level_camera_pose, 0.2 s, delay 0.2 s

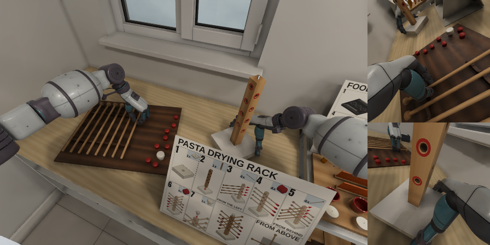R 278 661 496, -22 97 -13, -49 0 87, 119, tips 32 -31 142, 26 146 141, 3 145 142. L -233 654 614, -20 98 3, -97 -21 13, 5, tips 21 -45 153, 34 -71 154, 9 -71 154. Base. Head 17 48. Camera 687, 0 74 67, 100 0 0
R569665374478597487451500587119t500500500i500500500m500500500 L442664403480598503403479513005t500500500i500500500m500500500 B500500500 E500500

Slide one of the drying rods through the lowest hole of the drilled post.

R566666378483597480423500563119t482530510i503473509m504486504 L442664404480598503403480513000t502485495i499505498m500506497
